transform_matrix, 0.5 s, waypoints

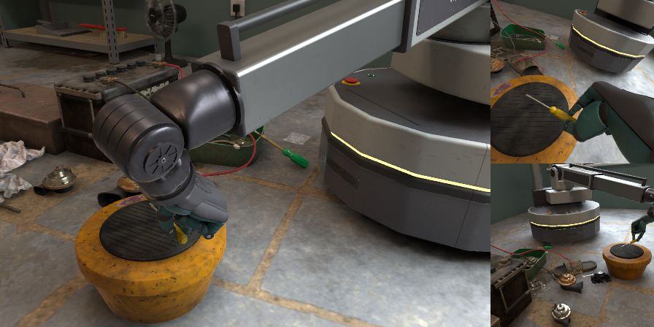R 713 205 165, 24 -28 -93, -93 -33 -14, 0, tips 17 37 123, 16 61 122, 7 33 70, -8 29 64, -17 31 56. Camera 793 685 517, -31 -84 -45, -94 34 3
matrix: 0.273 -0.932 0.237 0.713 -0.900 -0.335 -0.279 0.205 0.339 -0.137 -0.931 0.165; gripper: 0.000; thumb: 0.017 0.037 0.123; index: 0.016 0.061 0.122; middle: 0.007 0.033 0.070; ring: -0.008 0.029 0.064; little: -0.017 0.031 0.056

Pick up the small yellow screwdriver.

matrix: 0.273 -0.932 0.237 0.715 -0.900 -0.335 -0.279 0.214 0.339 -0.138 -0.931 0.149; thumb: 0.018 0.046 0.119; index: 0.017 0.053 0.120; middle: 0.007 0.033 0.069; ring: -0.008 0.029 0.063; little: -0.016 0.031 0.057
